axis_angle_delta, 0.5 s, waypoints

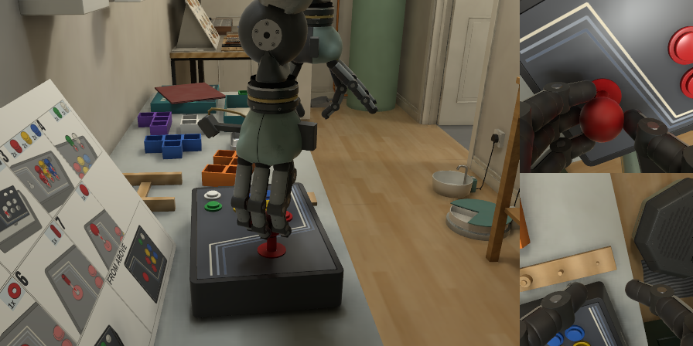R 474 -42 165, -1 1 -100, -95 -32 0, 29, tips 0 -24 145, 23 103 129, 0 23 146, -23 102 130. L 413 259 103, 0 0 -100, 5 -100 0, 29, tips 0 21 144, 23 -17 145, 0 -26 147, -23 -15 145. Base. Camera 172 779 404, 41 -83 -38, -90 -44 -1

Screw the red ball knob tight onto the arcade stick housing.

right position: 0.0 0.0 0.0; gripper: 2.9; thumb: 0.0 0.0 0.0; index: 0.0 0.0 0.0; middle: 0.0 0.0 0.0; ring: 0.0 -0.1 0.0
left position: -0.3 0.2 0.0; rotation: 0.00 0.00 -1.00 61.0; gripper: 1.5; thumb: 0.0 -0.8 -0.2; index: 0.0 0.1 -0.1; middle: 0.0 1.1 -0.3; ring: 0.0 0.0 0.0
base: 0.0 0.0 0.0
